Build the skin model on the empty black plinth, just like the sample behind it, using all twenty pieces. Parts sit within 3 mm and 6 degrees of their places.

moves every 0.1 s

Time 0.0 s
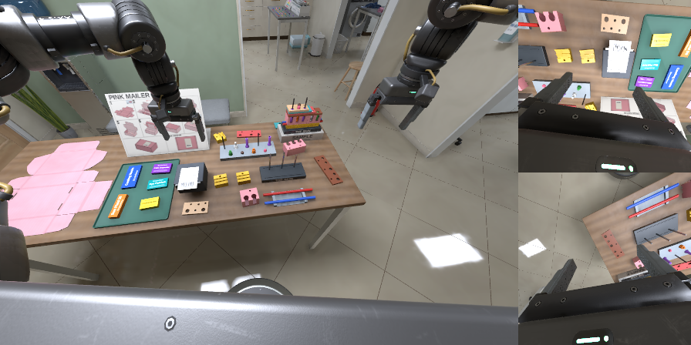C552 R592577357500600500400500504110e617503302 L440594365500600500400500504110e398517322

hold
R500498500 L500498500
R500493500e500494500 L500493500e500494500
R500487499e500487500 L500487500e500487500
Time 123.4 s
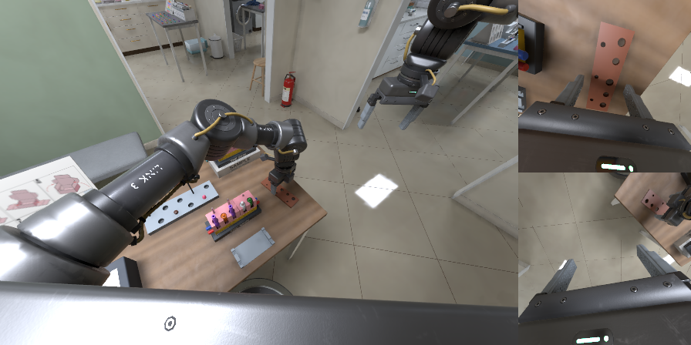C552 R592577358500600500400500504110e617503302 L524654356500600500571500570072e478556327

hold
hold
L500505500
L500511500
L500516499e502518497
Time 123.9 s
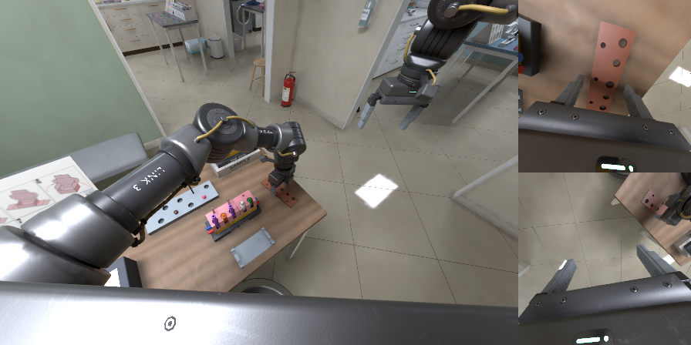C552 R592577358500600500400500504110e617503302 L524657356500600500571500570072e478558327

L500518499
L499515500
L500508500
L500503500
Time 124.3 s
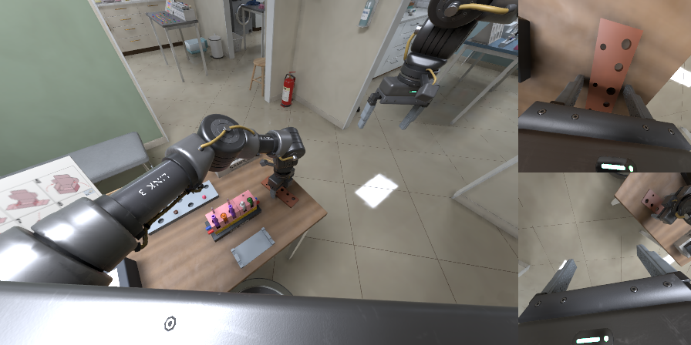C552 R592576358500600500400500504110e617503302 L524662356500600500571500570072e479563325

L500501500
hold
L500500500500500500471
hold
hold
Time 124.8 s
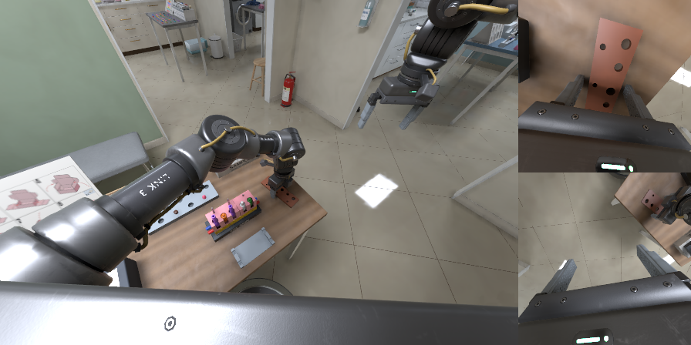C552 R592576358500600500400500504110e617503302 L524662356500600500571500570068e479564325

hold
hold
hold
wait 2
L500496500
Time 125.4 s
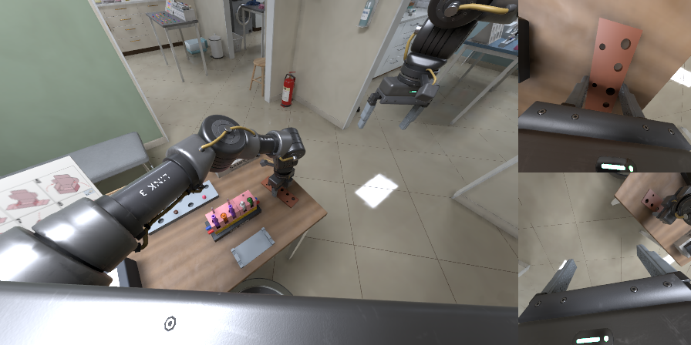C552 R592576358500600500400500504110e617503302 L524662356500600500571500570053e479564325

L499490499500501500500
L495481497500505500500
R499500499 L490473493500510500500
L483465490500517500500
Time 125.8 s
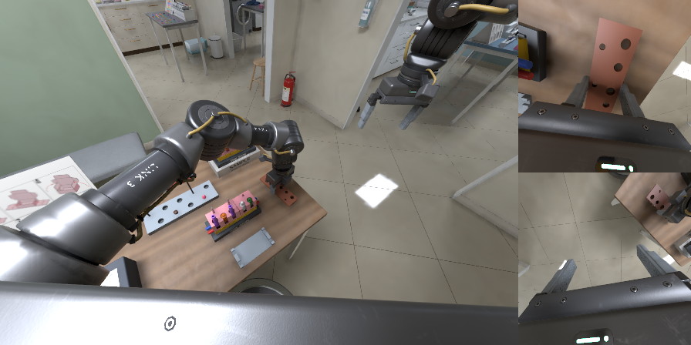C552 R591577357500600500400500504110e617503302 L521653354500600501578500563053e474557328

L478460485499523500500
L473458482499528500500
L470459479499531500500
L468462478499533500500
